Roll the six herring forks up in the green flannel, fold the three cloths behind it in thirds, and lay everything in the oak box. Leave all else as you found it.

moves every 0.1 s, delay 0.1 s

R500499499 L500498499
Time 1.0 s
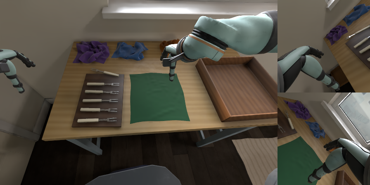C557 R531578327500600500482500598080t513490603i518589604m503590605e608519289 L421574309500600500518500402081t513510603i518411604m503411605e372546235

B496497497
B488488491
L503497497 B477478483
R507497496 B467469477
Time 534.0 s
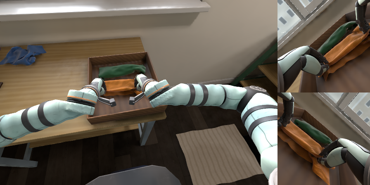C557 R505614330481596519483477596001t513535603i518547604m504549604e593579295 L469614324511596524517522404000t513463602i518452604m504454603e400585260

R501498493498500500500 L501499495
R501500493498500499500 L501500494498500500500
R501501493498500499500 L501502494497500500500
R501501495497500500500 L501502495
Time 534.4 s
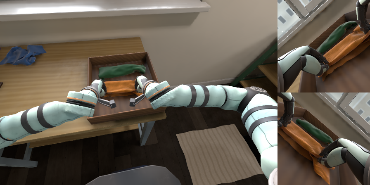C557 R506614327481597517483480596001t513535603i518547604m504549604e593579294 L469614322512597523517521404000t513463602i518452604m504454603e400586260

R500501496 L500501497498500500500
L500500498
hold
hold
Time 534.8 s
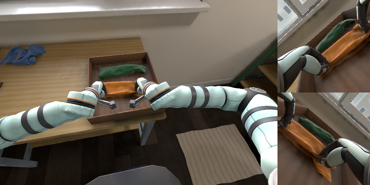C557 R506615326481597514483482597001t513535603i518547604m504549604e593580294 L469616321512597520517517403000t513463602i518452604m504454603e400586260

R501498498 L501498497i500504499
R501498496t500499500i499500500e500497502 L501498495t500499500i500502500m500499501
R501498494t500491501i500507501m500505501 L501499494t500509502i500495501m500492502
R501499494t500487501i500510501m500508501 L501499495t499515503i500491501m500489502
Rt500488501i500510501 Lt500515502i500490501m500490501
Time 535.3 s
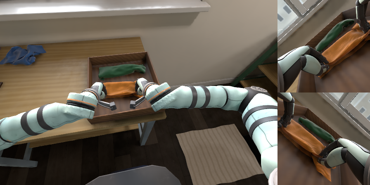C557 R506614324481597515483482597003t513533603i517548605m504550604e594579294 L470615319512597520517517403000t513464602i518452605m504452604e400587259

Ri500506500
hold
hold
R500498499
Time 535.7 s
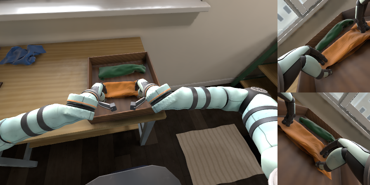C557 R506615324481597514483482597023t513522604i518557605m504557605e594579294 L470616319512597520517517403024t513479604i518442606m504442605e400587259

hold
Rt500499500i500501500m500501500 L500498499i500499500m500499500
R500496499 L500496498
R500494498t500498500i500502500m500502500 L500494498t500502500i500498500m500498500
R500489498 L500489499i500499500
R500483499 L500483499e499491505
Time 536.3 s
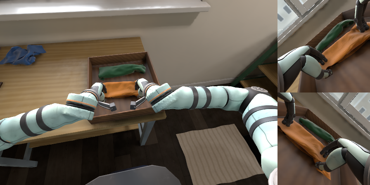C557 R506614323481597514483482597025t513521604i518559605m504558605e594579294 L470615318512597520517517403026t513480604i518441606m504441605e400587259

R501477501498500499500 L499477499499500499500e498487508
R502473503496500499500 L497472501497500499500
R503467508494500499500 L493465503494500499500
R505462511493500498500 L490461504492500499500
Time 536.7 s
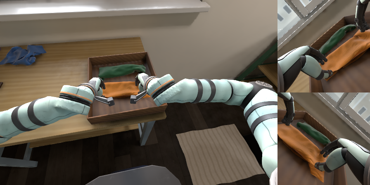C557 R507605324482598511482485597027t513520604i518560605m504559605e594574297 L469606319513598518517515403028t513481604i518441606m504440605e399582262

R508462511494500498500 L487461504493500500500
R512464511495500498500 L483462504495500501500
R517465512496500496500 L479464504495500502500
R521466512497501494500 L475467504495499504500
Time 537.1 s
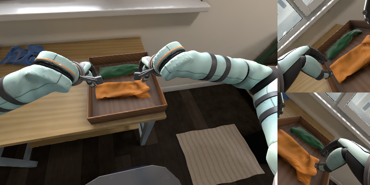C557 R511589329485599502482495598027t513520604i518560605m504559605e595561300 L463589321513599508517505402028t513481604i518441606m504440605e396570266

R519473510498501494500 L477473503496499504500
R515481507499500495500 L482481502497500504500
R509489503 L491489500
R503495500
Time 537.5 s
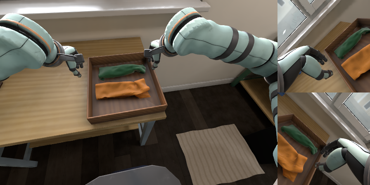C557 R519578334493600499483500598027t513520604i518560605m504559605e599550300 L454578322508600501518500402028t513481604i518441606m504440605e391558266

L500499499
hold
R499500498t500497500i500502500m500503500
R497507495503500500500t500496500i500504500m500504500
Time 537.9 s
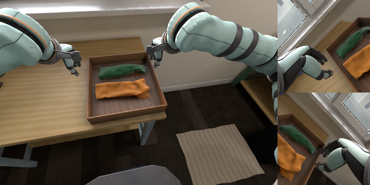C557 R520577334493600499482500598027t513520604i518560605m504559605e599549300 L453577322507600501518500402028t513481604i518441606m504440605e391558266

R494516492506500500500t500497500i500502500m500503500
R491526490508500499500t500493500i500506500m500506500
R490532488509500499500t500497500i500502500m500502500
R492533489508500500500t500493500i500507500m500507500
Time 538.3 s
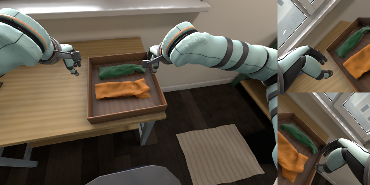C557 R517585332494600507482492598034t513516604i518563605m504563605e598555300 L453578322507600501518500402028t513481604i518441606m504440605e391558266

R495532492505500500500t500493500i500507500m500506500
R498532495t500494500i500506500
R499531498501500500500
R500527499
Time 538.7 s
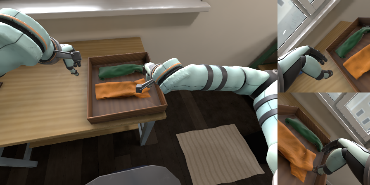C557 R515600329494599514482485597049t513508604i518571605m504570605e596566298 L453578322507600501518500402028t513481604i518441606m504440605e391558266

R500522499
R501517499
R501512499
R500507499
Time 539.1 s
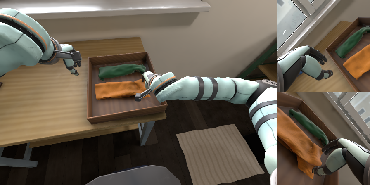C557 R515610329494599515482484597051t513507604i518571605m504571605e596573296 L453578322507600501518500402028t513481604i518441606m504440605e391558266

R500503499
hold
hold
hold
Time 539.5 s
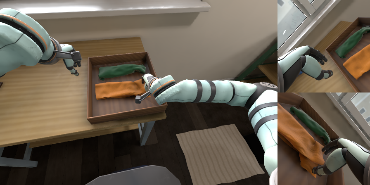C557 R515613329494599515482484597051t513507604i518571605m504571605e596574295 L453578322507600501518500402028t513481604i518441606m504440605e391558266

R500499499
R500500499
R500501499
R500501499
R500501499
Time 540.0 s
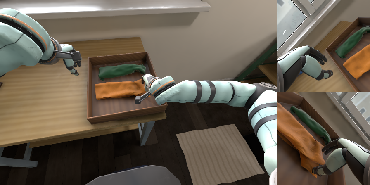C557 R515614329494599515482484597051t513507604i518571605m504571605e596575295 L453578322507600501518500402028t513481604i518441606m504440605e391558266

R500501499
R500501499
R500501499
R500501499
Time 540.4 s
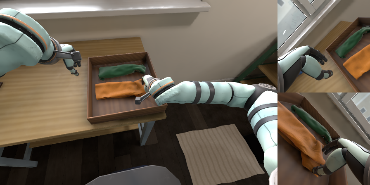C557 R515615329494599515482484597051t513507604i518571605m504571605e596575294 L453578322507600501518500402028t513481604i518441606m504440605e391558266

R500501499
R500501499
R500501499
R500502499
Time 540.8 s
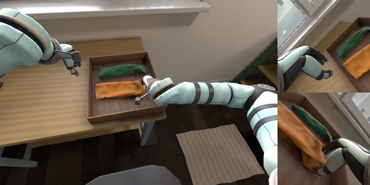C557 R515616329494599515482484597051t513507604i518571605m504571605e596576294 L453578322507600501518500402028t513481604i518441606m504440605e391558266

R500499499
hold
hold
hold
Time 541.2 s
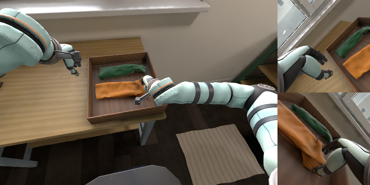C557 R514616329494599515482485597051t512507604i518571605m504571605e596576294 L453578322507600501518500402028t513481604i518441606m504440605e391558266

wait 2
R501499498t501503500i500498500m500498500
R501500496t501504500m500499500
R501500495t500508500i500495500m500497500
R501500495t501512499i500492499m500495499
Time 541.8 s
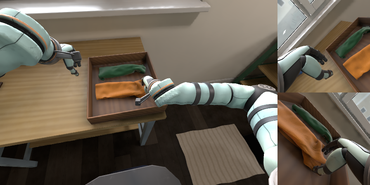C557 R515616328494599515482484597047t513510604i518570605m504570605e596576294 L453578322507600501518500402028t513481604i518441606m504440605e391558266

R501501496t501512499i500491499m500494499
R501500496t501511498i500492499m500494499
R501500495t500509499i500493500m500495500
R501499495t500507499i500494500m500495500
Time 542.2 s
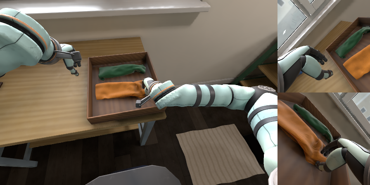C557 R515616327494599515482484597026t514523603i518560604m504564605e597577293 L453578322507600501518500402028t513481604i518441606m504440605e391558266

Ri500495500m500495500
Rt500505499i500495499m500495499
R500499499t500505499i500496499m500495499
Rt500505499i500496499
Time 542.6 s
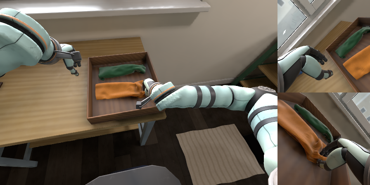C557 R515616326494599515482484597014t514529602i518554604m504558604e597577293 L453578322507600501518500402028t513481604i518441606m504440605e391558266

Rm500497500
Rt500501500
Rt499498501i500501501m500499501
Rt499496502i500502501
Rt499496502
R500498499t500495501i500502500m500501500
R500497498t500494501i500503501m500502500
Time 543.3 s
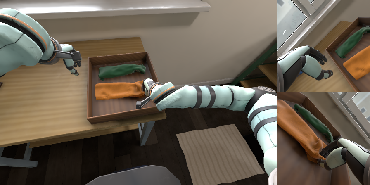C557 R515617326494599515482484597011t513529603i518553604m504554605e597577293 L453578322507600501518500402028t513481604i518441606m504440605e391558266

R500496498t500489501i500508501m500507501
R500496498t500494501i500504501m500503501
R500496497t500491500i500508500m500507500
R501495497t500498500i500501500m500501500
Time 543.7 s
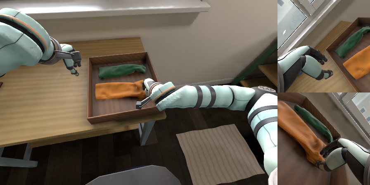C557 R515616325494599515482484597025t513521604i518559605m504559605e597577293 L453578322507600501518500402028t513481604i518441606m504440605e391558266

R501494497t500494500i500505500m500505500
R500493498
R500489498
R500485498
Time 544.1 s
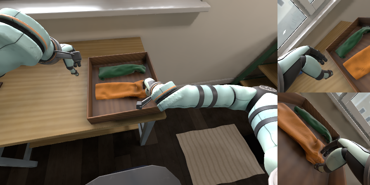C557 R516614325494599515482484597034t513516604i518563605m504563605e597576293 L453578322507600501518500402028t513481604i518441606m504440605e391558266

R500481499
R500477500499500500500t500501500m500499500
R499470503496500500500t500506500i500497500m500498500
R499465506494500499500t500503500i500498500m500497500
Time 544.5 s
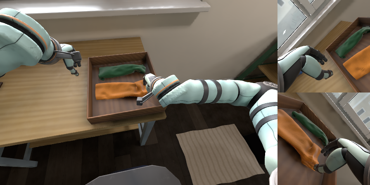C557 R516606324494599514482485597037t513514604i518564605m504564605e597573295 L453578322507600501518500402028t513481604i518441606m504440605e391558266

R499463509494500499500t500503500i500498500m500499500
R500462511494500499500t500506499i500495499m500497499
R505462513494500500500t500501500i500499500m500499500
R510463514495500501500t500504499i500497499m500498499
